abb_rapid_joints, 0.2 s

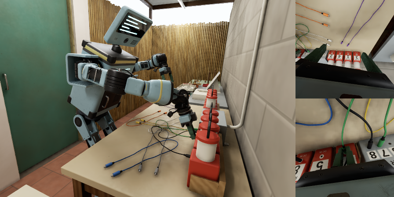R joints 111 29 -103 75 70 -60 55, 676 -193 50, 42 -1 -91, 0 100 -1, 11. L joints 128 85 -84 139 89 -83 40, 395 330 236, 41 -10 -91, 25 97 1, 110. Torso joints 426. Base. Camera 727 -930 413, -37 90 -25, 92 39 3
T_ROB_R: MoveAbsJ [111.4,28.8,-103.0,75.1,70.0,-59.8,54.6], vmax, fine, tool0;
T_ROB_R: g_MoveTo 11.1;
T_ROB_L: MoveAbsJ [127.7,84.9,-84.4,138.6,88.8,-82.6,40.2], vmax, fine, tool0;
T_ROB_L: g_MoveTo 110.0;
Set_torso [426.4];
Set_base [0.0,0.0,0.0];

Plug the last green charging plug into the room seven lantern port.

T_ROB_R: MoveAbsJ [111.5,29.1,-103.0,75.7,70.0,-59.9,54.8], vmax, fine, tool0;
T_ROB_R: g_MoveTo 26.1;
T_ROB_L: MoveAbsJ [127.7,84.9,-84.4,138.7,88.8,-82.6,40.2], vmax, fine, tool0;
